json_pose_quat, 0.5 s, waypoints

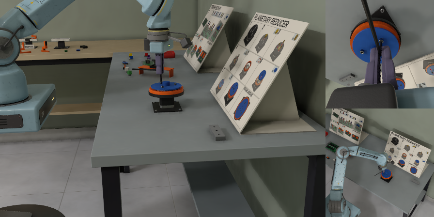R 556 -98 113, 1 0 -100, 40 92 0, 3. Camera 469 -1267 349, 8 95 -29, 100 -9 -2
{"arm": {"position": [0.556, -0.098, 0.113], "rotation": [0.003, 0.205, 0.979, 0.000], "gripper": 0.003}}

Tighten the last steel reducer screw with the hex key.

{"arm": {"position": [0.559, -0.099, 0.116], "rotation": [0.003, -0.335, 0.942, -0.001], "gripper": 0.000}}
